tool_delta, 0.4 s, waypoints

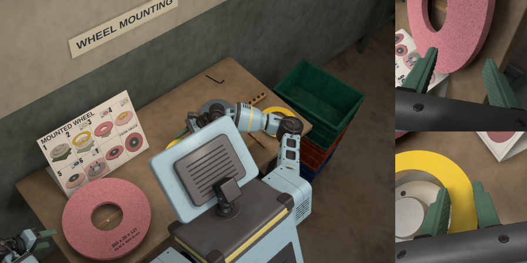R 23 1607 1102, -72 64 -25, -37 -6 93, 29. L -439 1595 642, 58 64 50, -48 77 -42, 56. Base. Camera 1733, 5 81 58, 100 -6 0

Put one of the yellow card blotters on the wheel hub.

R481495515495499495497 L500500500 B500500500
